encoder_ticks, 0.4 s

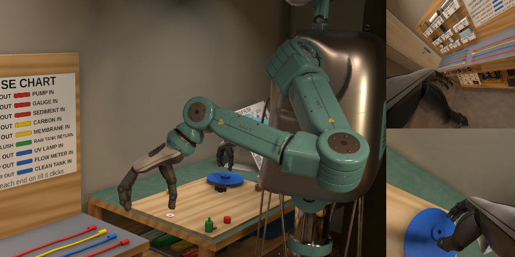R joints 12 21 13 75 4 -57 23, 464 -497 80, 0 0 -100, 80 -60 -1, 50, tips 15 14 124, 24 79 125, 7 80 125. L joints -49 40 52 137 42 -73 34, 247 500 279, 0 1 -100, -87 -50 0, 77, tips 15 -1 124, 24 -93 126, 7 -93 126. Torso joints 488. Base. Camera -258 1374 658, 42 -89 -21, -90 -43 3
2188,2285,2201,2900,2089,1405,2314,50,15,14,124,24,79,125,7,80,125,1488,2508,2636,3608,2524,1215,2439,77,15,-1,124,24,-93,126,7,-93,126,488,0,0,2048

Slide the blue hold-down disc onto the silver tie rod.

2185,2284,2203,2897,2089,1414,2314,50,15,14,124,24,80,125,7,79,125,1487,2507,2636,3608,2524,1215,2439,77,15,-1,124,24,-94,126,7,-93,126,488,0,0,2048
